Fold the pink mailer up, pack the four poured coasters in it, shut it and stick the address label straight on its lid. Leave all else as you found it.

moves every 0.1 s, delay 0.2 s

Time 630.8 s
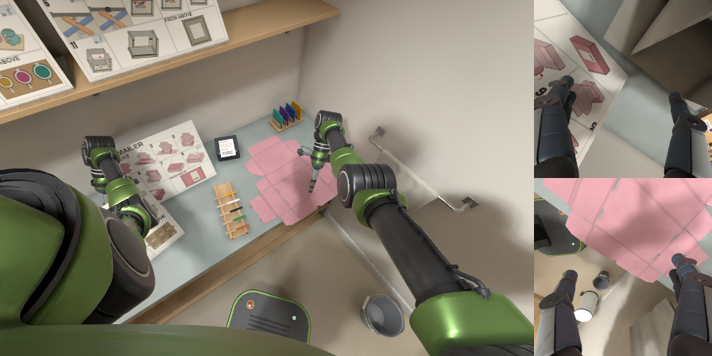C557 R552692378500600500525500597126t500425646i512574647m488574647e558608313 L358699356500600500475500403126t500575645i512426647m488426647e416635305 E514557

R501498497 L501499498
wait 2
L501499499
hold
L501498499
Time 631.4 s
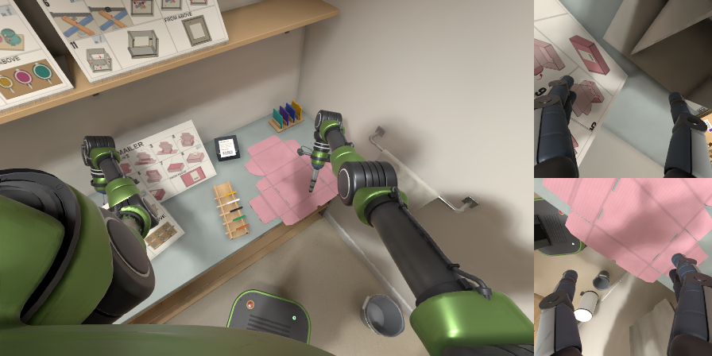C557 R552692379500600500525500597126t500425646i512574647m488574647e558606314 L358699356500600500475500403126t500575645i512426647m488426647e416635305 E514557

hold
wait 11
R503499497501502500500t500501500i500499500m500499500 L501498500
R513503500504510501500t500509500i500491500m500491500 L501494505501501501500
R526506503508520503500t500512500i500488500m500488500 L505490513503503502500
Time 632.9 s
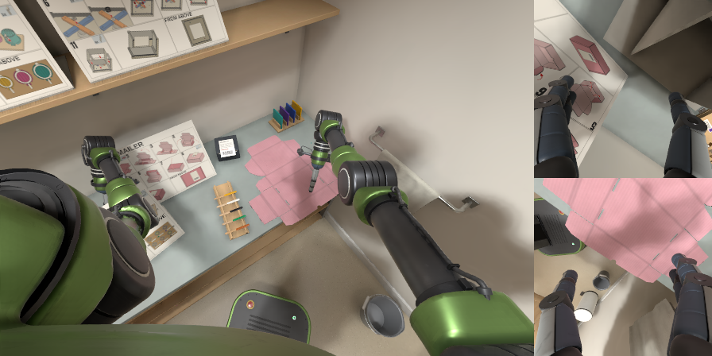C557 R552692379500600500525500597126t500425646i512573647m488573647e558606314 L358699356500600500475500403126t500575645i512426647m488426647e415635305 E514557

R537507504511528504500t500511500i500489500m500489500 L520488527505507503500
R542505502512531505500t500510499i500490499m500490499 L539487541506512504500
R544502497512533506500t500511500i500489500m500489500 L552484551508515505500
R544499492511533507500t500511500i500489500m500489500 L557480557510515505500
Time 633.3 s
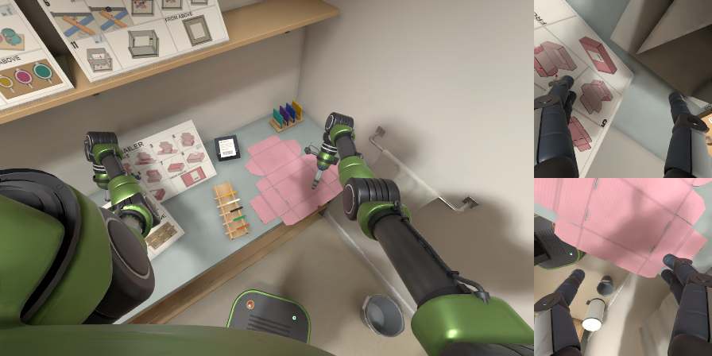C557 R561694381498600509548493588104t500438646i512560647m488560647e565619306 L362696363498600504470503405126t500575645i512426647m488426647e419636306 E514557

R542495486511534508500t500512500i500488500m500488500 L558478558512513506500
R540490481510533509500t500503500i500498500m500498500 L559477556514510505500
R538485474510533510500t500515500i500489500m500489500 L561476554517506505500
R536481467509533511500t500504500i500497500m500497500 L563475551519502505500
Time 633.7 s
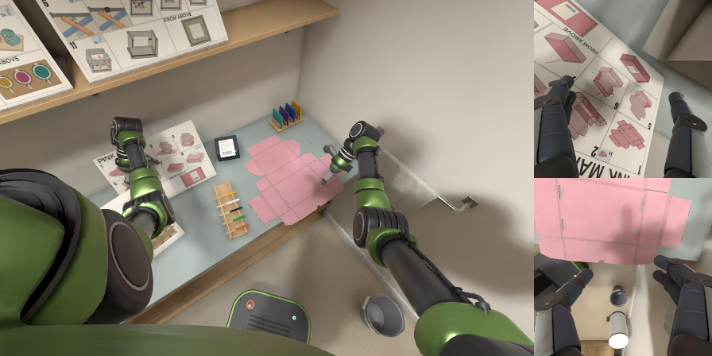C558 R573693378496598522576489564080t500451646i512548647m488548647e572633292 L379691381493599515456511411126t500575645i512426647m488426647e428637310 E514557

R533476459509532513500t500513499i500490500m500490500 L566475549522498504500
R529471454509532514500t500497500i500501500m500501500 L568475546524494502500
R523466448509530515500t500497500i500501500m500501500 L571475542526491499500
R517462444508529516500 L573475537527488497500
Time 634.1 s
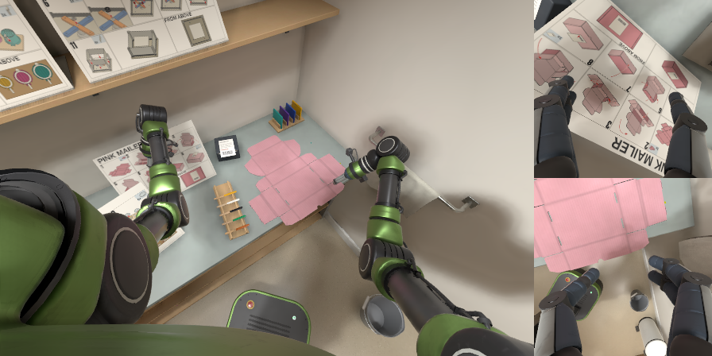C557 R584687368494594533594495533064t500460645i512541647m488541647e575645274 L399683398488592536455527415126t500575645i512426647m488426647e437639310 E514557

R510459441508526516500 L576474531528485494500
R504457441507523516500 L578475524528482490500
R498456441507520515500 L580475517527480486500
R494457444506517514500 L582476509526478483500
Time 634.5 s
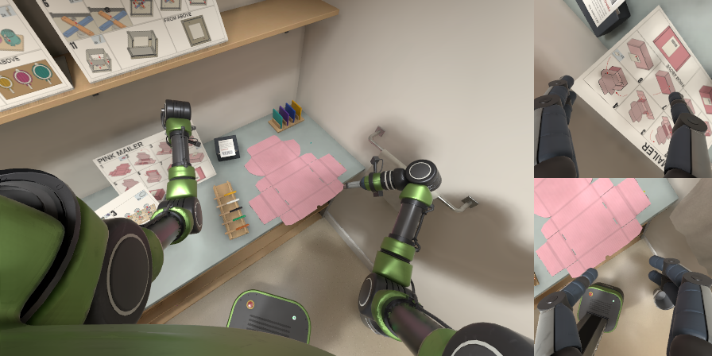C557 R588673349489589545599512501072t500455646i512544647m488544647e573653255 L425674411484577562472556422126t500575645i512426647m488426647e446643308 E514557

R494468459504512510500 L583477500524476479500
L583479491521475476500
L582482482517474473500
R499498497 L580486474513474470500
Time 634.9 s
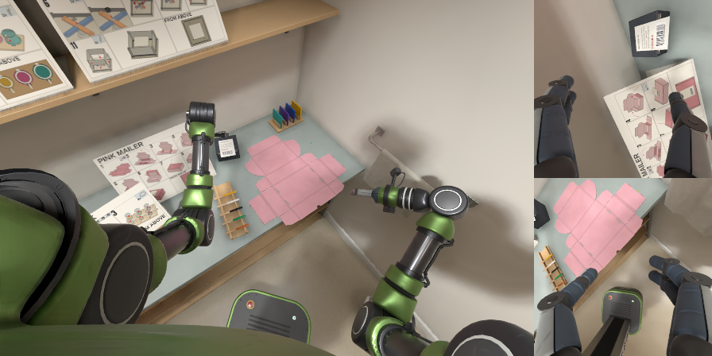C557 R586663337486585550597522489072t500455646i512544647m488544647e568656243 L450667412481563575505577437126t500575645i512426647m488426647e454647302 E514557

L578489466509474468500
L575492459504474467500
L571495452500476467500
L568497447496477468500
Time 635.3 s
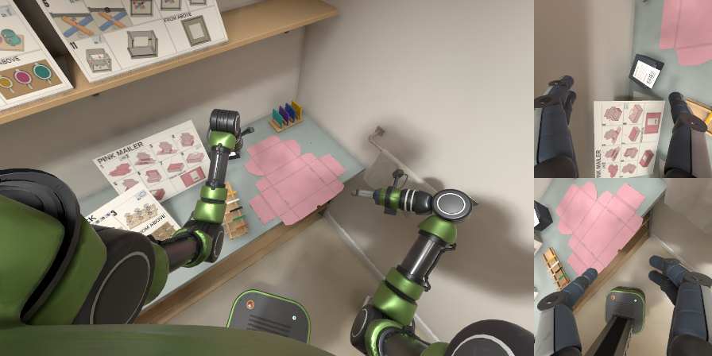C557 R586663337486585550597523489072t500455646i512544647m488544647e567656242 L472664404479561576542576450126t500575645i512426647m488426647e459650292 E514557

L564499443492479469500
L561500440489480470500
L558501438486482471500
L555500436484483473500
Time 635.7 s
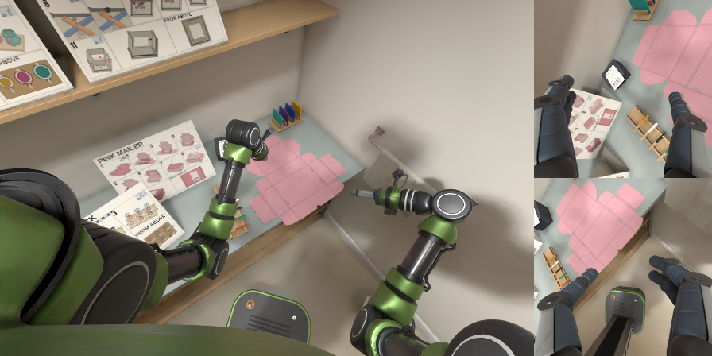C557 R586663337486585550597523489072t500455646i512544647m488544647e567656242 L493663388484572568575554461126t500575645i512426647m488426647e462653284 E514557

L552500433482485475500
L549499431480486476500
L546498428478488477500
L541496431478489480500
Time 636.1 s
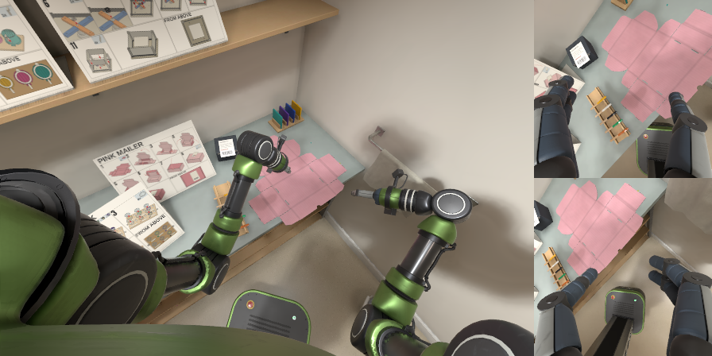C557 R586663337486585550597523489072t500455646i512544647m488544647e567656242 L510664367495585552592524469126t500575645i512426647m488426647e462655277 E514557

L529496449483493486500
L516498470489496492500
hold
L501500496
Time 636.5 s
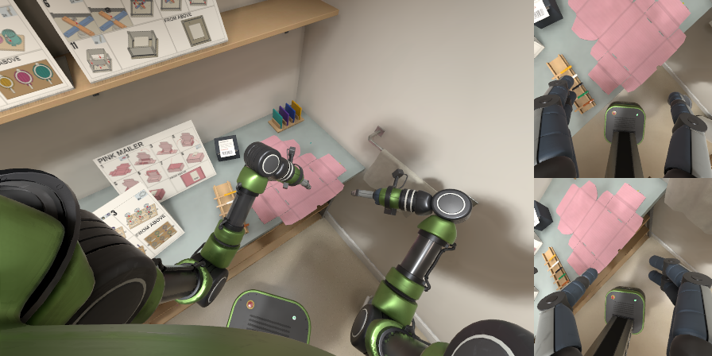C557 R586663337486585550597523489072t500455646i512544647m488544647e567656243 L521663350507593535597502475126t500575645i512426647m488426647e461656272 E514557

hold
hold
hold
hold
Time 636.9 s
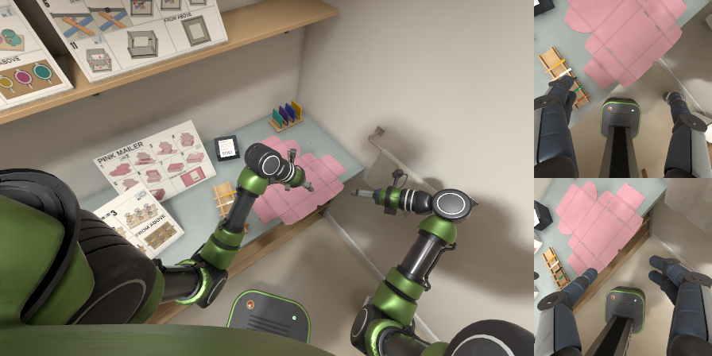C557 R586663337486585550597523489072t500455646i512544647m488544647e567656243 L522663348508594533597500476126t500575645i512426647m488426647e461656272 E514557

R499499498 L498499498
R499499498
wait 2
L499499499
hold
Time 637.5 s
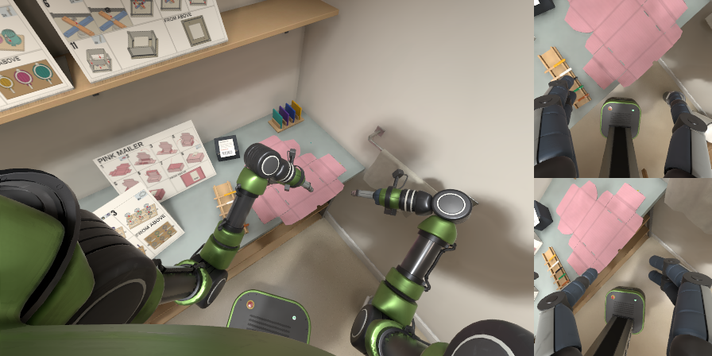C557 R586663337486585550597523489072t500455646i512544647m488544647e567656242 L522663348508594533597500476126t500575645i512426647m488426647e461656272 E514557

hold
B503498502
B513494509
B527488519
B538482527
B544479530
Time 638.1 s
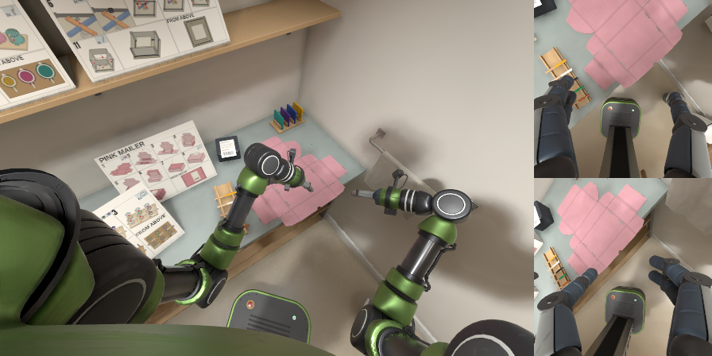C557 R587662338486585551597522489072t500455646i512544647m488544647e569657245 L522662350508594534597500476126t500575645i512426647m488426647e463656275 E514557

B545479530
B540482527
B529486521
B515493511
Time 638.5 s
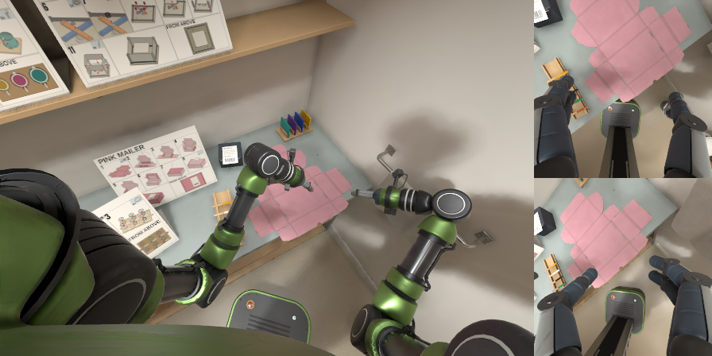C558 R585664337485586550597523489072t500455646i512544647m488544647e565656241 L521664348508594533597501476126t500575645i512426647m488426647e459656270 E514557

hold
hold
hold
hold
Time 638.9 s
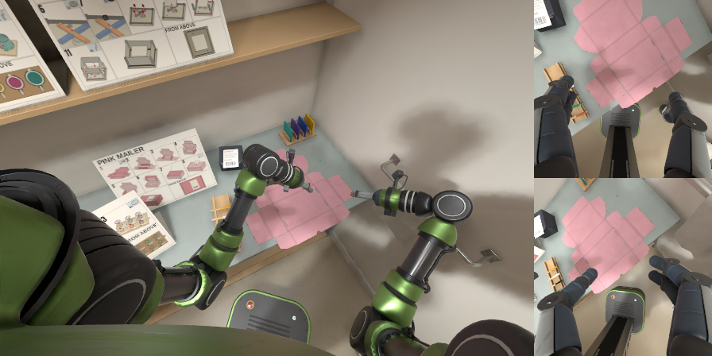C557 R585662336486585550597523489072t500455646i512544647m488544647e567657241 L521662347508594533597500476126t500575645i512426647m488426647e461656271 E514557

hold
hold
hold
hold
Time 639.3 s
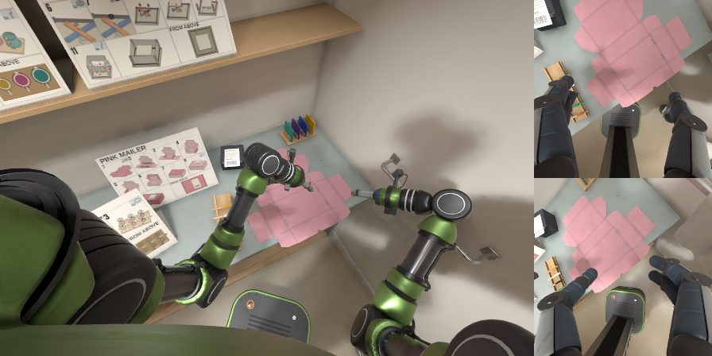C557 R586663337486585550597523489072t500455646i512544647m488544647e567656242 L521663348508594533597500476126t500575645i512426647m488426647e461656272 E514557

hold
hold
hold
hold
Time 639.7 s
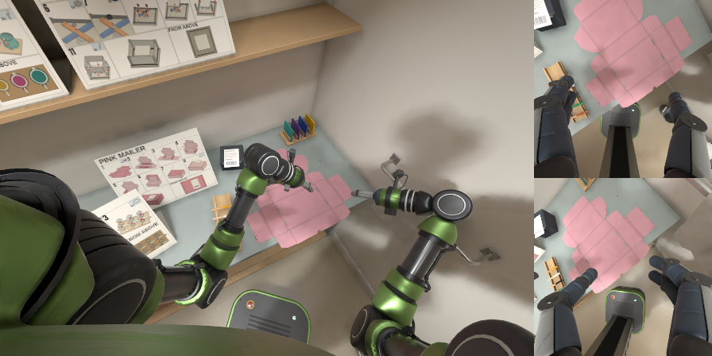C557 R586663337486585550597523489072t500455646i512544647m488544647e567656243 L522663348508594533597500476126t500575645i512426647m488426647e461656272 E514557

hold
E496500
E479501
E456503
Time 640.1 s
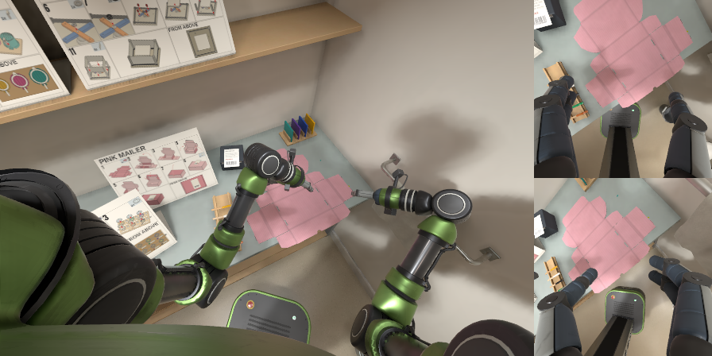C557 R586663337486585550597523489072t500455646i512544647m488544647e567656242 L521663348508594533597500476126t500575645i512426647m488426647e461656272 E514557

E441504
E447503
hold
hold
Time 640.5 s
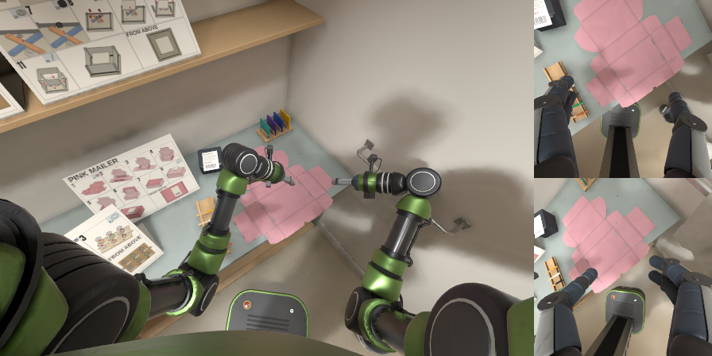C558 R564663351476585546597523508072t500455646i512544647m488544647e564656255 L498663350501594534600500495126t500575645i512426647m488426647e454656263 E503558

hold
hold
hold
hold
hold
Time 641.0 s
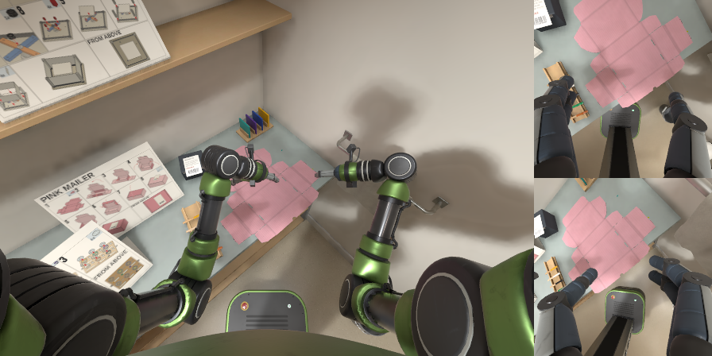C558 R557663355474585545596523513072t500455646i512544647m488544647e563656258 L492663349500594534600500501126t500575645i512426647m488426647e453656260 E500558

R500501499 L500501499
R500505499e500506501 L500505499e500506501
R499512499e500512501 L499512499e500512501
R499519498e500520501 L499520498e500520501
R499527499e500525500 L499527499e500525499
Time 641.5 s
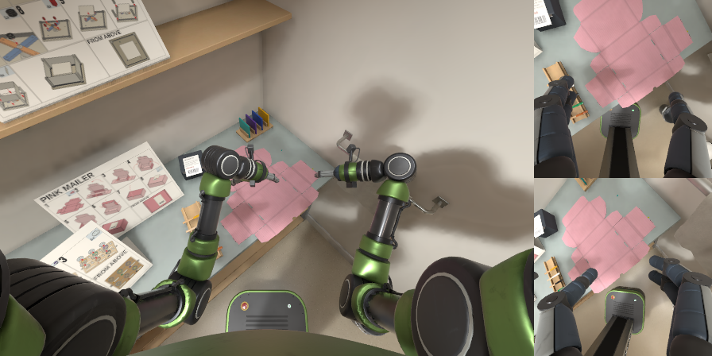C558 R557663355474585545596523513072t500455646i512544647m488544647e563656258 L492663349500594534600500501126t500575645i512426647m488426647e453656260 E500558

R500532499e499528499 L500532499e499528498
R500533499e499529499 L500533499e499529498
R500531499e500529499 L500532499e500529499
R499529499e500529500 L499530498e500529500
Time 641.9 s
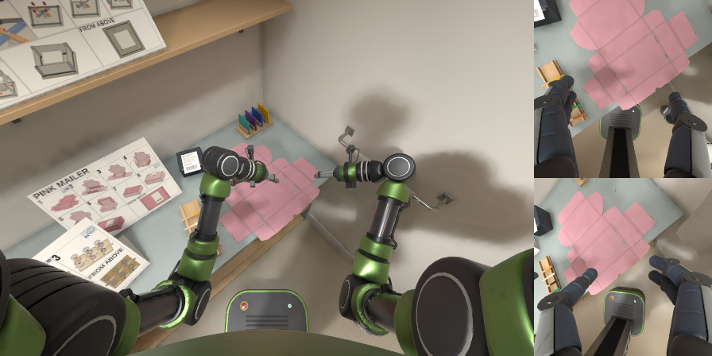C558 R557664355474585545596523513072t500455646i512544647m488544647e563656258 L492664349500594534600500501126t500575645i512426647m488426647e452656260 E500558

R499529499e500529500 L499529498e500529500
R499527499e500529501 L499527499e500529501
R499527499e500529501 L499527499e500529501
R500527499e500529501 L500527499e500529502
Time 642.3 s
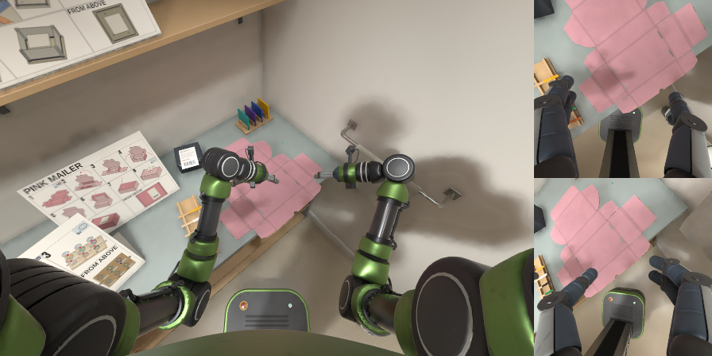C558 R557665355474585545596523513072t500455646i512544647m488544647e562656258 L492665349500594534600500501126t500575645i512426647m488426647e452656259 E500558

R500529499e500529500 L500529499e500529501
R500528499e500529501 L500528499e500529501
R500528499e500529501 L499528499e500529501
R499527499e500529501 L499528499e500529501
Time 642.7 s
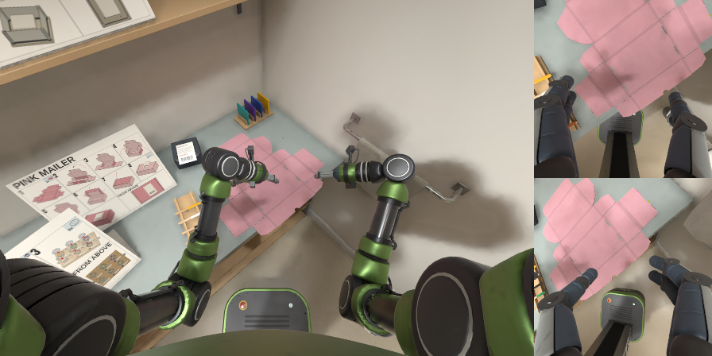C558 R557664355474585545596523513072t500455646i512544647m488544647e563656258 L492664349500594534600500501126t500575645i512426647m488426647e452656259 E500558

R499528499e500529501 L499528499e500529501
R499526499e500529501 L500526499e501529502
R500522499e501528503 L500521499e501528504
R500514499e501521503 L500514499e501520504
